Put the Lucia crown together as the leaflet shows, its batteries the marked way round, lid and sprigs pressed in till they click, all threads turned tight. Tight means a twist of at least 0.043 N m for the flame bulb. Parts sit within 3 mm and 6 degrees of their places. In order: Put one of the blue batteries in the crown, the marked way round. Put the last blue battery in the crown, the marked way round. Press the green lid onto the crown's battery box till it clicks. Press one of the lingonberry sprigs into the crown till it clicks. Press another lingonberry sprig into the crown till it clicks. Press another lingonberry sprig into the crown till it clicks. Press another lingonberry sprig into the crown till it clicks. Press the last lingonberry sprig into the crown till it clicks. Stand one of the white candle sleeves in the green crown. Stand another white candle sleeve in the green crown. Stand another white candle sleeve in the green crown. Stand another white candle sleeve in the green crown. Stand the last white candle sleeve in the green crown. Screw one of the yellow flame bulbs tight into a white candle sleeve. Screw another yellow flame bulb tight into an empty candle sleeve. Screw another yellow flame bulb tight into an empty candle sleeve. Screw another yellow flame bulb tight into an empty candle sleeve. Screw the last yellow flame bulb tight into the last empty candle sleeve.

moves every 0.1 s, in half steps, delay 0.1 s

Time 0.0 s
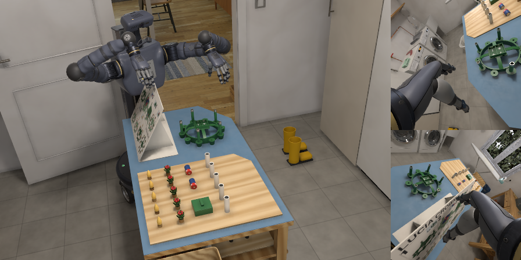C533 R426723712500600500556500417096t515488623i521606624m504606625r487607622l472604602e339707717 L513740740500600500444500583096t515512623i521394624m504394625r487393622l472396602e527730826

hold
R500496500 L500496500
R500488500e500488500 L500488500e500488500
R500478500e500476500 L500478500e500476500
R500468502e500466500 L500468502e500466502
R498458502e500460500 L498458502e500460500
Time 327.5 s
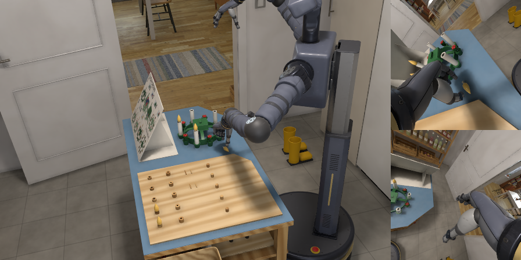C533 R530673750500600500407500536096t515488623i521606624m504606625r487607622l472604602e604657796 L518778650490599498524500403020t515478624i516430625m506457574r490460566l479461560e544704554

L504490499497552523500t500497500
L503492497499554525500i500504499
L503492497502554526500t501493498i501508498m500500498r500500498l500500498
L503492497506554525500t500499500i501500500m500500501r500500499l501500500
L503492495507554525500i500498501m500500501r500499500
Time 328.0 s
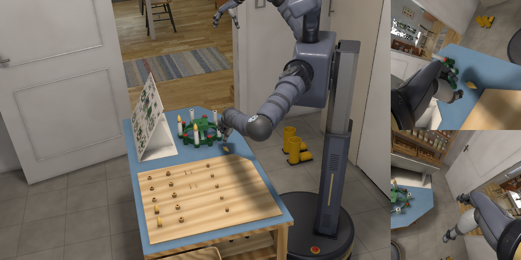C533 R530673750500600500407500536096t515488623i521606624m504606625r487607622l472604602e604657796 L518776650470595507479500402012t515473624i516436624m506457573r490460565l478461559e546702553

L501492496509552525500i499496501m500500501r500500501l500500501
L501494496511552522500
L501492496513554522500
L499492494517554521500
L499492494518554519500
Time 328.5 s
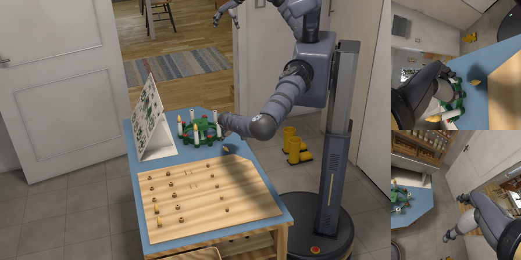C533 R530673750500600500407500536096t515488623i521606624m504606625r487607622l472604602e604657796 L518773650460585534435500424016t515475624i515432625m506457574r490460566l478461560e549700550

L499490496520554516500
L500488498517546513500
L498490498514536509500
L498504498509520504500
L500520500502506502500
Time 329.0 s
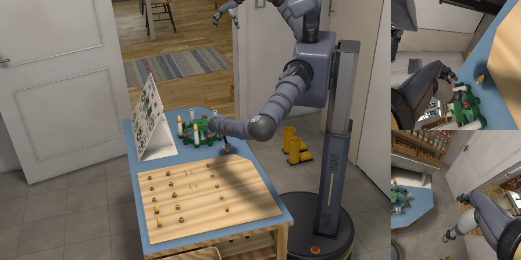C533 R530674750500600500407500536096t515488623i521606624m504606625r487607622l472604602e604657796 L518771650470573562410501456016t515475625i515432625m506457574r490460566l478461560e547702551

L500524500
L500520500
L502516500
L502512500
hold
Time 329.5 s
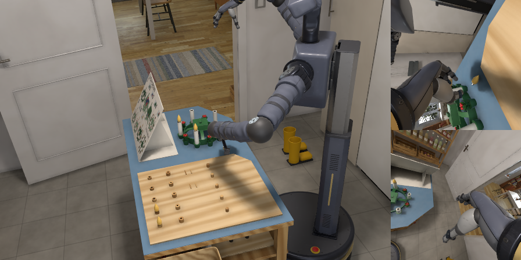C533 R530674750500600500407500536096t515488623i521606624m504606625r487607622l472604602e604657796 L518776650470573562410500457016t515475625i515432625m506457574r490460566l478461560e546704552

hold
hold
L502514498500498500500e495496503
L503528497500494500500
L503540495500492500500
L505546495500490500500
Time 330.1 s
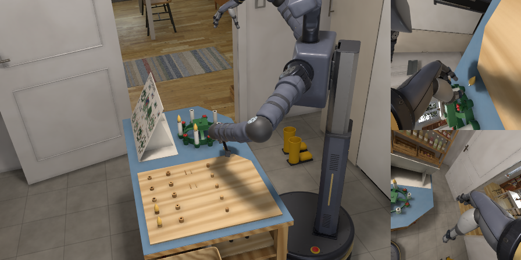C533 R530673750500600500407500536096t515488623i521606624m504606625r487607622l472604602e604657796 L518780649469573561411500454016t515475625i515432625m506457574r490460566l478461560e545704553

L503544497
L502538498
L502526500
L500512500
L500504500
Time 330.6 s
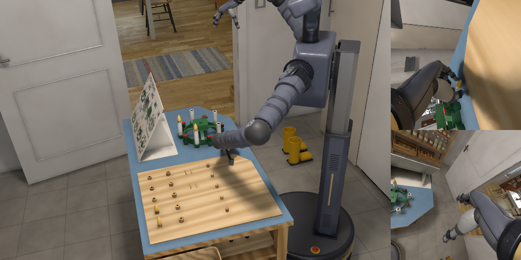C533 R530674750500600500407500536096t515488623i521606624m504606625r487607622l472604602e604657796 L519790648466573560413500451016t515475625i515432625m506457574r490460566l478461560e544707554

hold
Lt500495500i500504500
Lt500494500i500505500
Lt500494500i500505500
Lt500495500i500505500
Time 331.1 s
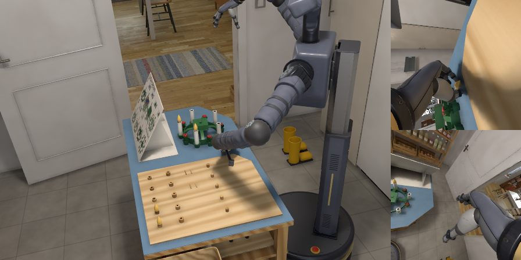C533 R530674750500600500407500536096t515488623i521606624m504606625r487607622l472604602e604657796 L519790648466573559413500451009t515470625i515436625m506457574r490460566l478461560e544708554

Lt500495500i501505500
Lt500495500i501506500
Lt500495498i501505498
Lt501490496i501510496m500500497r500500497l501499498
Lt501486495i502514495
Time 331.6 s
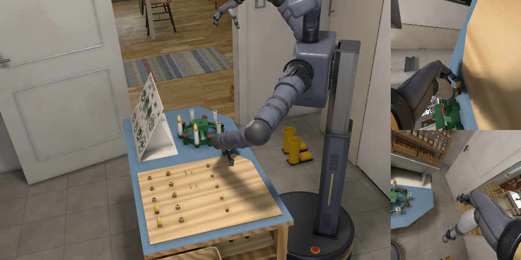C533 R530673750500600500407500536096t515488623i521606624m504606625r487607622l472604602e604657796 L519790648466573559413500451006t515468625i516439626m506457574r490460566l478461559e544708554

Lm500500497r500500497l501499497
Lt501486496m500500497r500500497
Lm500500497r500500497l500500498
Lm500500497r500500497l500500498
hold
L500496500m500500497r500499497l500499498
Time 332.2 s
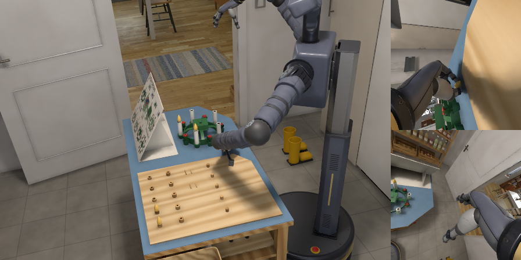C533 R530673750500600500407500536096t515488623i521606624m504606625r487607622l472604602e604657796 L519790648466573559413500451005t515467624i516439625m506456568r490460560l479460555e544708554

L500490500
L500480500
L500472500m500500497r500499498l500499498
L500470500
L502474500
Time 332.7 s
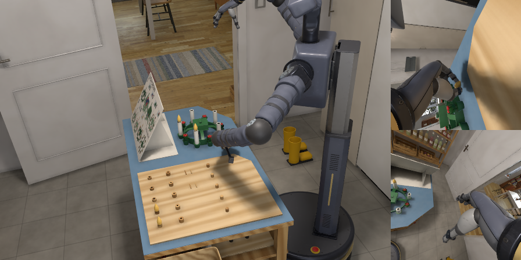C533 R530673750500600500407500536096t515488623i521606624m504606625r487607622l472604602e604657796 L519785648466573559413500451005t515467624i516439625m507456564r490459557l478458552e546705553

L500484500t502486496m500499498r499499499l500500499
hold
L500500500
hold
hold
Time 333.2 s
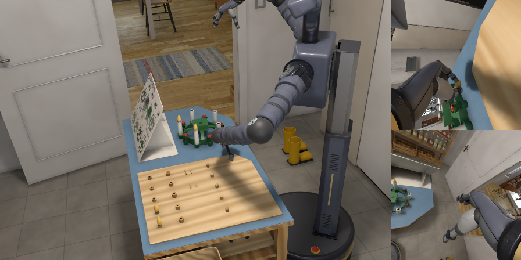C533 R530674750500600500407500536096t515488623i521606624m504606625r487607622l472604602e604657796 L519783648466573559413500451005t516467624i516439625m507455562r490458556l478458551e546704552

hold
Le507510496
hold
Le511514496
Le514522497
hold
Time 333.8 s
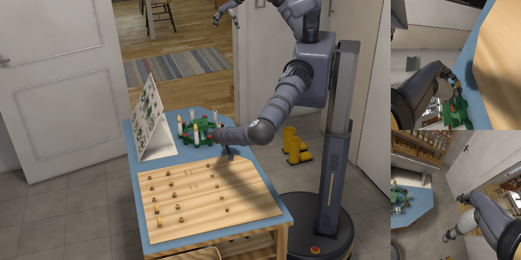C533 R530673750500600500407500536096t515488623i521606624m504606625r487607622l472604602e604657796 L519782648466573560413500451005t516467624i516439625m507455562r490458556l478458551e548706552

Le510516498
Le514520497
Le516522497
Le514522499
Le514522499
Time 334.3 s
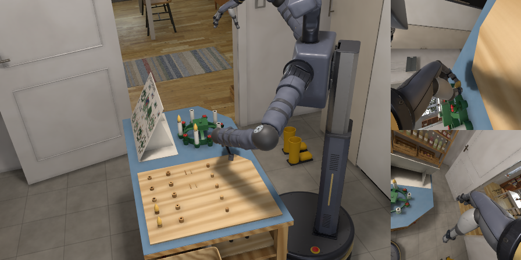C533 R530673750500600500407500536096t515488623i521606624m504606625r487607622l472604602e604657796 L519783648467573559413500451005t516467624i516439625m507455562r490458556l478458551e552713551

Le516524499
Le518528500
L500500502e521532502
Le523536503
Le526540505
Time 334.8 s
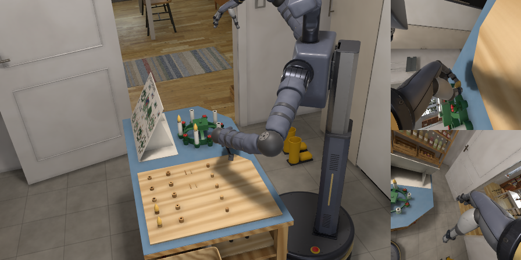C533 R530673750500600500407500536096t515488623i521606624m504606625r487607622l472604602e604657796 L519783648467573560413500451005t516467624i516439625m507455562r490458556l478458551e557721551

hold
L500500500e507512503
hold
hold
hold
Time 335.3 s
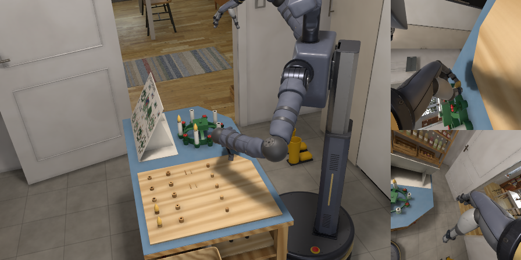C533 R530674750500600500407500536096t515488623i521606624m504606625r487607622l472604602e604657796 L519783648466573559413500451005t516467624i516439625m507455562r490458556l478458551e560725552

L500480500498492498500
L498458500495484497500
L492442500491474496500
L484430499490466492500
L471422498489456488500
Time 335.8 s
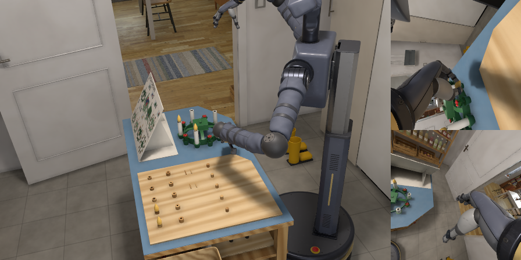C533 R530674750500600500407500536096t515488623i521606624m504606625r487607622l472604602e604657796 L518775648461576552419500441005t516467624i516439625m507455562r490458556l478458551e559717549

L458422495487450486500
L449428493488444484500
L442436488490442482500
L439446483491442479500
L438454479493440479500t500487495i502513495r500499499
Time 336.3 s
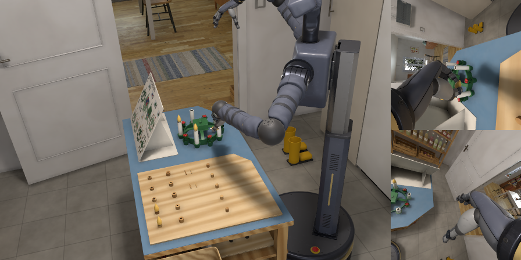C533 R530674750500600500407500536096t515488623i521606624m504606625r487607622l472604602e604657796 L504754644455587520460500408005t516467624i516439625m507455562r490458556l478458551e555704548

L438462477495440478500
L439466474497442478500
L441472472499442478500
L440476470502440479500
L442478468506440478500
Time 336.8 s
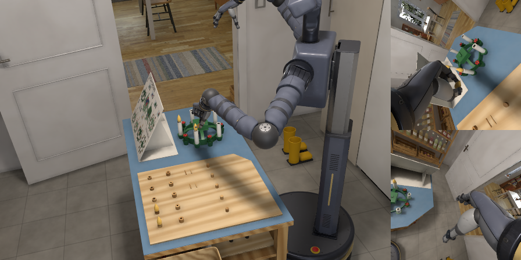C533 R530673750500600500407500536096t515488623i521606624m504606625r487607622l472604602e604657796 L490746637469595498508500400005t515467624i516440625m507455562r490457556l478458551e550710551

L445482465508442480500
L446484460508442482500
L448486460510442481500
L450488458513442483500
L451492453515442484500
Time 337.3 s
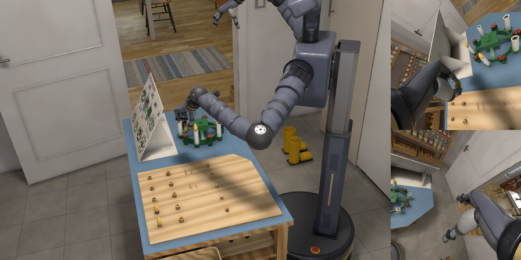C533 R530673750500600500407500536096t515488623i521606624m504606625r487607622l472604602e604657796 L474741626494600495564500423005t515467624i516440625m507455562r490457556l478458551e545713555

L454494451516442488500
L456496450518442490500
L458498448519442492500
L462500447519442492500
L463502444522442495500
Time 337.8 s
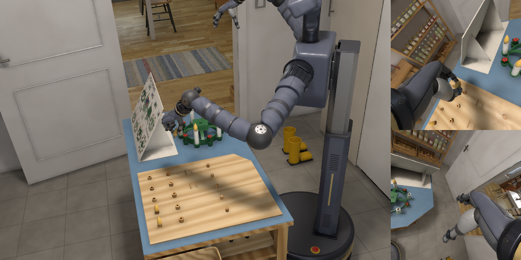C533 R530673750500600500407500536096t515488623i521606624m504606625r487607622l472604602e604657796 L462740613504599512595500468005t515467624i516440625m507455562r490457556l478458551e547711554

L465502442522442497500
L469506441520442500500
L471508441521442502500
L475512440522442506500
L476512438520442508500
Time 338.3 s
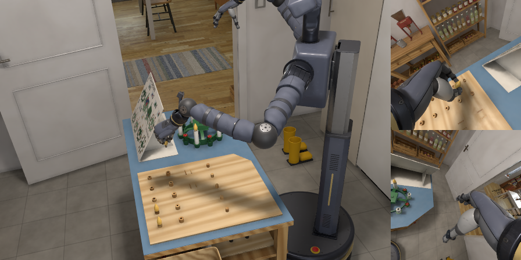C533 R530673750500600500407500536096t515488623i521606624m504606625r487607622l472604602e604657796 L453741600495595530599500517005t515468624i516440625m507455562r490457556l478458551e550709551

L480516437518442508500e517472486
L482522436519442510500
L484526434517442515500
L486530434516442515500
L488536433514442517500
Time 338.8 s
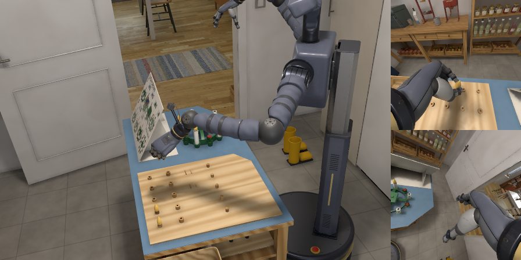C533 R530673750500600500407500536096t515488623i521606624m504606625r487607622l472604602e604657796 L447746582467587537575500566005t515467624i516440625m507455562r490457556l478458551e555702547

L491546432514440517500
L494560434511440520500
L497570439509442521500
L500576453506448519500e497592533
L502574471503458516500e494582538
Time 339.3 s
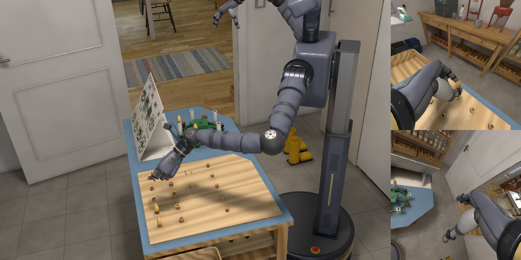C533 R530673750500600500407500536096t515488623i521606624m504606625r487607622l472604602e604657796 L443761562435574517526500597005t515467624i516440625m507455562r490457556l478458551e557723552

L501564487501468512500e492568539
L501550496500478508500
L500534500501488504500
L500524502
L500516500
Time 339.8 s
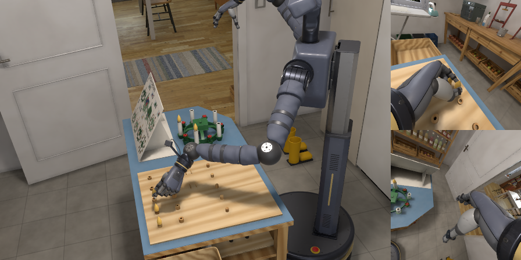C533 R530674750500600500407500536096t515488623i521606624m504606625r487607622l472604602e604657796 L443775558427568503504500600005t515467624i516440625m507455562r490457556l478458551e556734559

L500512500
hold
hold
hold
L498502511
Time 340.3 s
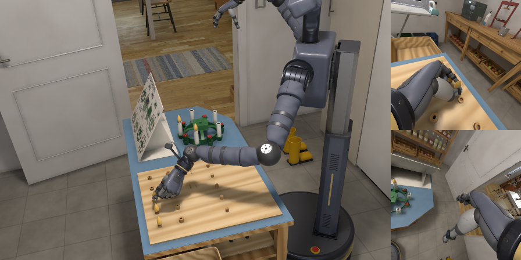C533 R530674750500600500407500536096t515488623i521606624m504606625r487607622l472604602e604657796 L443777558427568503504500600005t515467624i516440625m507455562r490457556l478458551e555735560

L493506522498500500500
L488508531
L489508533
L493508522
L496510511
